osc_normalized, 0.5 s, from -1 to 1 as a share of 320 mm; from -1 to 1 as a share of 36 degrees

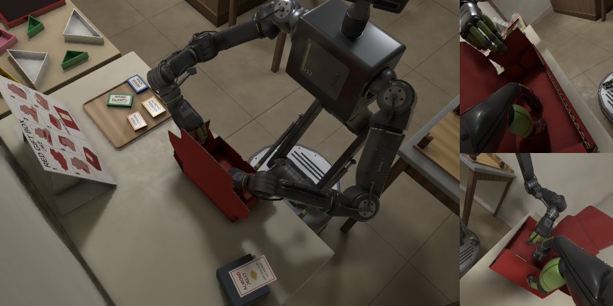R 472 -154 121, -1 17 -99, -5 98 17, 35, tips 15 22 124, 23 72 126, 6 71 125, -10 40 67, -21 39 59. L 457 38 17, 1 0 -100, -13 99 0, 23, tips 16 -27 124, 23 -65 125, 6 -64 124, -10 -41 60, -22 -41 54. Base. Camera 881 418 1171, -37 -37 -85, -76 65 5

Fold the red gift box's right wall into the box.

[0.010, -0.249, -0.027, 0.117, 0.014, 0.000, 0.33, 0.000, 0.000, 0.000, 0.000, 0.000, 0.000, 0.000, 0.000, 0.000, 0.000, 0.000, 0.000, 0.000, 0.000, 0.000, 0.000, -0.001, 0.000, 0.000, 0.000, 0.000, 0.55, -0.002, 0.009, 0.002, 0.000, -0.004, 0.000, 0.000, -0.003, 0.004, 0.000, 0.004, 0.005, 0.002, 0.003, 0.003, 0.000, 0.000, 0.000]
